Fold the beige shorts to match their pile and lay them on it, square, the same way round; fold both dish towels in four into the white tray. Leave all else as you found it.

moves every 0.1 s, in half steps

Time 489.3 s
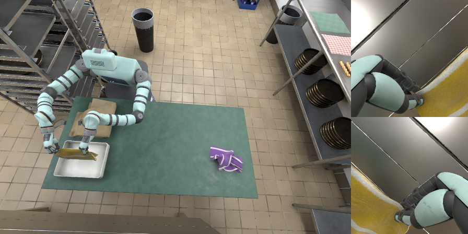C563 R344731309515590460505459409000t514530605i519542606m504543606e300730405 L384730308483591461510541591000t514470605i518458605m502459605e448743373

R503496510497500500500e501540481 L501498508497500500500e469546488
R503488507e506516492 L503488507e480518498
hold
L503498507
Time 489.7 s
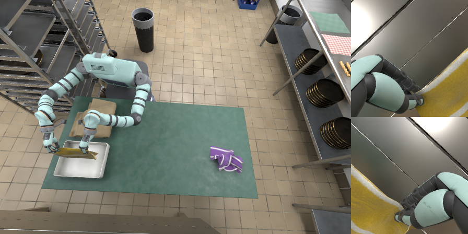C563 R344729310515590459506457410000t514530605i519542606m504543606e300734403 L384729309483590460510542590000t514470605i518458605m502459605e443749372

hold
R501504498
hold
hold
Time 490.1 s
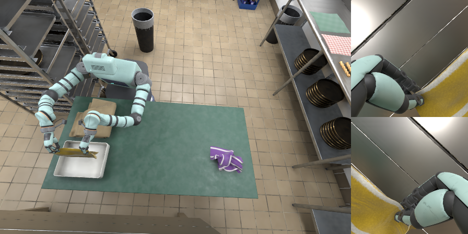C563 R344730309515590459506458409000t514530605i519542606m504543606e300735403 L384730308483590460510542590000t514470605i518458605m502459605e443749372

hold
hold
hold
hold
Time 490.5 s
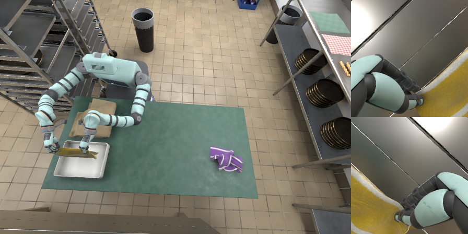C563 R344730309515590459506458409000t514530605i519542606m504543606e300735403 L384730308483590460510542590000t514470605i518458605m502459605e443749372

hold
hold
hold
hold
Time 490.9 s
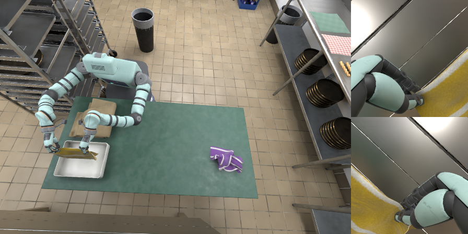C563 R344730309515590459506458409000t514530605i519542606m504543606e300735403 L384730308483590460510542590000t514470605i518458605m502459605e443749372

hold
hold
hold
hold
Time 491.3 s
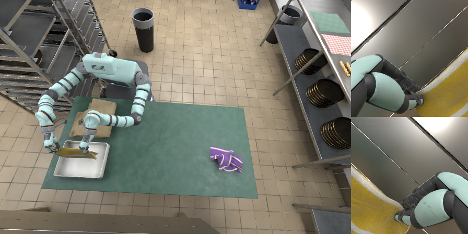C563 R344730309515590459506458409000t514530605i519542606m504543606e300735403 L384730308483590460510542590000t514470605i518458605m502459605e443749372

hold
hold
hold
hold
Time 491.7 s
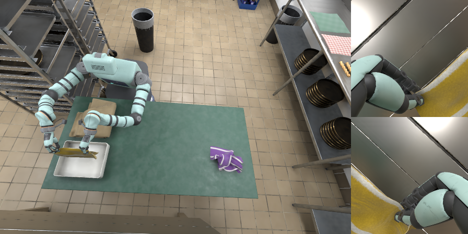C563 R344730309515590459506458409000t514530605i519542606m504543606e300735403 L384730308483590460510542590000t514470605i518458605m502459605e443749372

hold
Le512486496
L500496503e535466493
Le545450493
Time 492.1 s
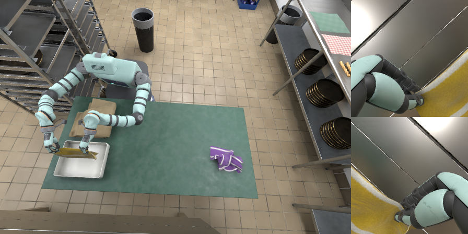C563 R344730309515590459506458409000t514530605i519542606m504543606e300735403 L383730308484590460510542590000t514470605i518458605m502459605e447745371

L502496504e545444495
Le542440500
Le535438503
Le525446506
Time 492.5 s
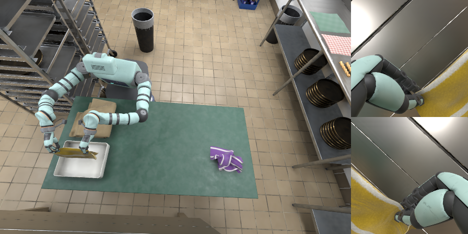C563 R344730309515590459506458409000t514530605i519542606m504543606e300735403 L383730308484590460510542590000t514470605i518458605m502459605e457732371

L503496502
hold
hold
hold
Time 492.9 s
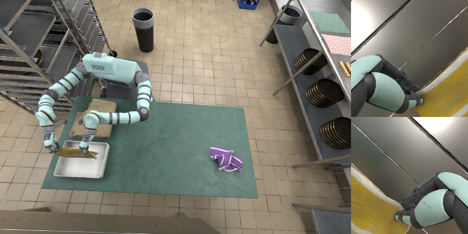C563 R344730309515590459506458409000t514530605i519542606m504543606e300735403 L384730308483590460510542590000t514470605i518458605m502459605e459729371

hold
hold
hold
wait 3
R500496493 L500498493
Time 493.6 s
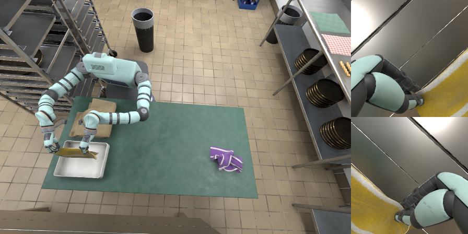C563 R344730309515590459506458409000t514530605i519542606m504543606e300735403 L384730308483590460510542590000t514470605i518458605m502459605e459729371

R498498482 L498498482
R497498476 L499498477
R497498476 L499498477
R499498477 L499498477
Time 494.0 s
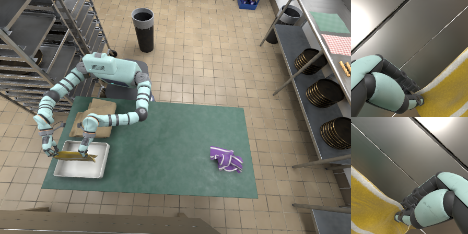C563 R343730305515590459506458409000t514530605i519542606m504543606e304734401 L383730304483590460510542590000t514470605i518458605m502459605e456729371

R498498479 L497500476500500500500
R498500479 L497502476
R497502476 L500502476
R499504477500500500500 L499504477
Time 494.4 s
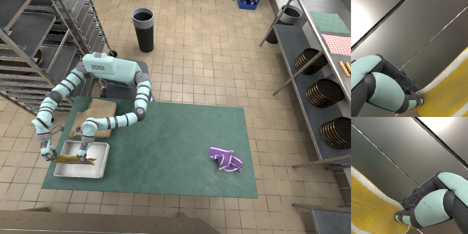C563 R343731298515590459506458409000t514530605i519542606m504543606e308733399 L382731297484590461510541590000t514470605i518458605m502459605e452729371

R498504479 L499504477
R500504480500502500500 L498504479500500500500
R498506482 L498506482
R497508483 L500510483
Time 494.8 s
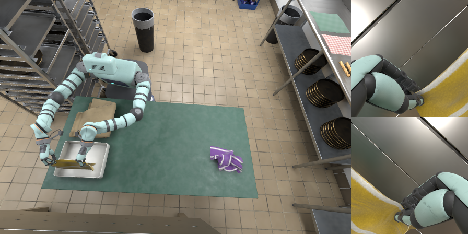C563 R342733293515590460505459409000t514530605i519542606m504543606e314732397 L382733292484591461511541591000t514470605i518458605m502459605e449729371

R499510484500500500500 L500510483
R499510487 L500512486500502500500
R501512491502500501500 L501512488502502501500
R501518491 L500518490502500501500
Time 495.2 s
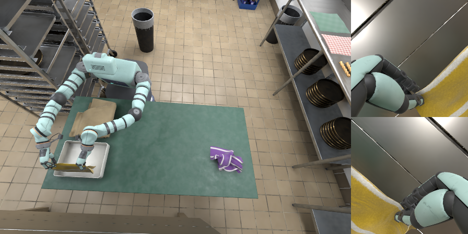C563 R342736289515591460505459409000t514530605i519542606m504543606e319731395 L382736288483591462511541591000t514470605i518458605m502459605e446730371

R501526491503500500500 L499526492503500500500
R499530494504500501500 L500530493503500500500
R502528501 L502528497503500500500
R502524511503502500500 L503524507506500499500
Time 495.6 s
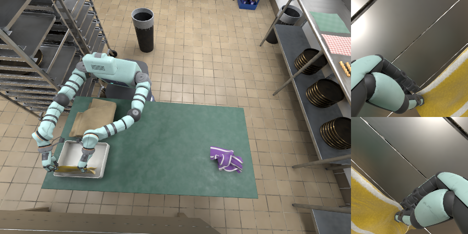C563 R342742286514592463506462408000t514530605i519542606m504543606e323732394 L381742285483592464511538592000t514470605i518458605m502459605e445733371

R500520520504502501500 L502520518
R501516530504500501500 L502516528504500501500e515508496
R503516537506500499500 L503516534506500499500
R502516538506500499500 L503516537506500499500
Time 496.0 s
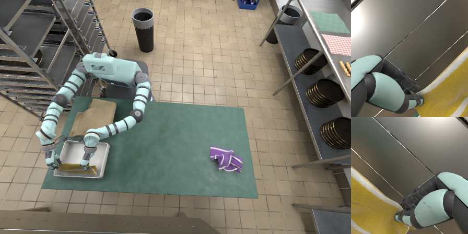C563 R342747290514593466505465407000t514530605i519542606m504543606e315738396 L382747289484593467511535593000t514471605i518458605m502459605e449735371

R501516537507498500500 L502516536506500499500
R501518533507498500500 L502516531507500500500
R504518530507500500500 L502518528508500499500
R503520527507500500500 L500520527508500499500
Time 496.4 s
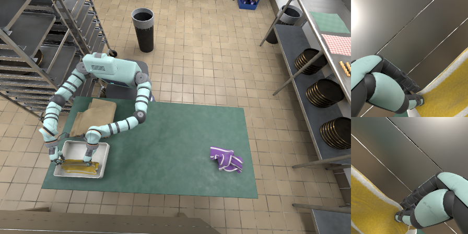C563 R342752298514595471505470405000t514530605i519542606m504543606e309742398 L382752297484595472511530595000t514471605i518458605m502459605e453737371

R501520526507500500500 L501520526508500499500
R501520526507500500500 L503520524507500497500
R501520526507500500500e489506505 L503520524506500499500
R503520524507500500500 L503520524507500500500
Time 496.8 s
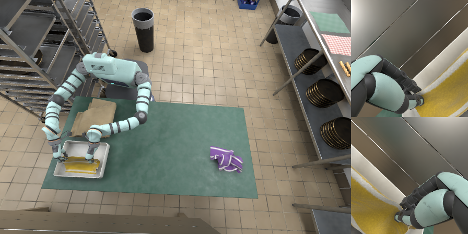C563 R342758303513596476505475403000t514530605i519542606m504543606e305745400 L382758302485596477512525596000t514471605i518458605m502459605e455740370

R501518523507500500500 L503520524507500500500
R501518523507500500500 L501518523507500500500
R503518524507500500500 L501518523508500499500
R501518523507500500500 L501518523508500499500
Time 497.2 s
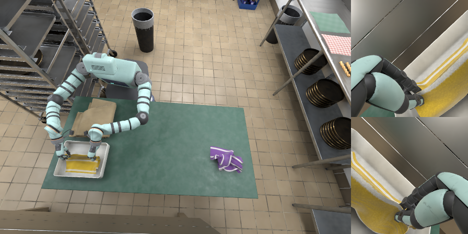C563 R342763308513597481505480402000t514530605i519542606m504543606e302747402 L382763306486597482511520597000t514471605i518458605m502459605e457742371

R501516523507500500500 L501516523508500499500
R502514521507500500500 L502514521507500497500
R500514520507500500500 L502514521506500499500
R502514518507498500500 L503516520507500500500
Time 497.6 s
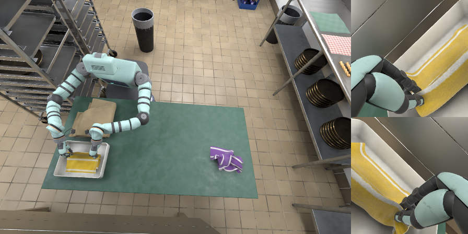C563 R342767312513598486505485401000t514530605i519542606m504543606e300748404 L382767311487598487512515598000t514471605i518458605m502459605e458744371

R502514518507500500500 L502514518507500500500
R502514518507500500500 L502512518506500499500
R502512518507500500500 L502512518506500499500
R502512518507500500500 L501512516506500499500
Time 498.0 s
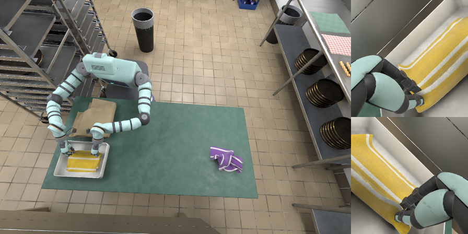C563 R343771316513599491505490401000t514530605i519542606m504543606e298749405 L382771315487599492512510599000t514471605i518458605m502459605e459746371

R503512517506500499500 L501512516506500499500
R502510514504500501500 L501510516506500499500
R501508513504500501500 L502508514506500499500
R500504510 L501504508
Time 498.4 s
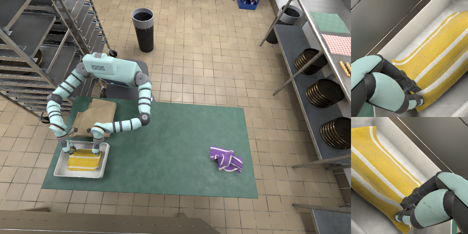C563 R343774319513599495505494400000t514530605i519542606m504543606e297750406 L383774318487599496512506599000t514471605i518458605m502459605e459747371

R501498506
hold
hold
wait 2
R500496500t500520492i498488495m499495497 L502496501t501481493i498512495m501503498
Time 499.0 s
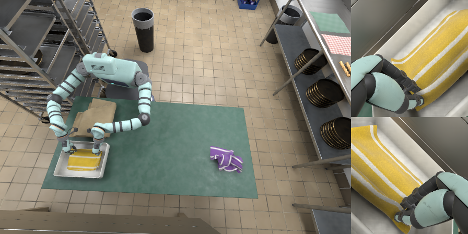C563 R343774319513599495505495400000t514530605i519542606m504543606e297751406 L383774318488599496512505599000t514471605i518458605m502459605e459747371

R501496496t499509496i499498498m499502498 L501496498t500491496i499502498m501496499
R502496497t498497499i498510500m499510500 L501496496t499503499i499489500m501488500
R502496497t498493499i497513500m500512500 L501498496t499508499i498486500m501486500
R501496496t498490500i499516500m500512501 L500498497t500510501i499485500m501486501
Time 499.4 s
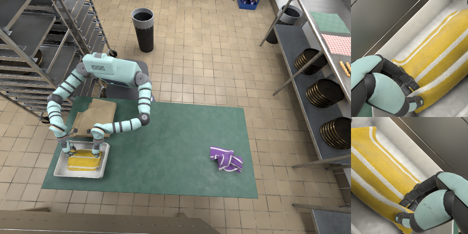C563 R343774318513599495505495400013t513527604i519551605m503553605e298750405 L382774316487599496512505599013t513474604i518449605m504448605e459747371

R501496496t499492500i499509500m500506500 L500496497t500507501i499491500m500493501
R502496497t500497500i499504500 L501496496i500497500
R501494498 L501494496
R500482500i500499500 L500482500m500501500
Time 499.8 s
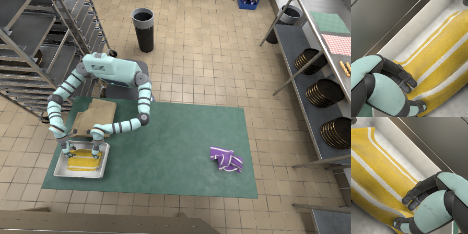C563 R343774316513599495505495400023t513522604i518557605m503557605e299750404 L382774315488599496512505599023t513479605i518443605m503443606e458747371

R502468501 L500468503t500499500
R500462503 L502460504
R501458506 L502458504
R499456504 L504456505
